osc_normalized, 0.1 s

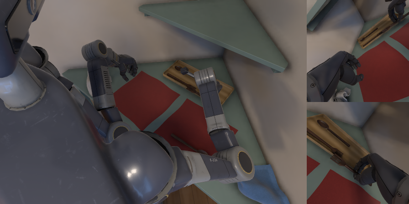R 586 -109 58, -8 -1 -100, 100 4 -8, 6, tips 15 37 124, 23 59 125, 6 58 125, -10 43 56, -22 42 51. L 400 191 153, 0 0 -100, -100 0 0, 24, tips 15 -28 125, 21 -67 125, 4 -66 125, -12 -67 122, -28 -69 109. Base. Camera 30 -307 776, 42 41 -81, 65 -76 -5

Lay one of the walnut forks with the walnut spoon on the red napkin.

[-0.118, -0.027, 0.002, -0.012, 0.029, 0.013, 1.00, 0.000, 0.000, 0.000, 0.000, 0.000, 0.000, 0.000, 0.000, 0.000, 0.000, 0.000, 0.000, 0.000, 0.000, 0.000, 0.000, 0.000, 0.000, 0.000, 0.000, 0.000, 0.51, 0.000, 0.000, 0.000, 0.000, 0.000, 0.000, 0.000, 0.000, 0.000, 0.000, 0.000, 0.000, 0.000, 0.000, 0.000, 0.000, 0.000, 0.000]
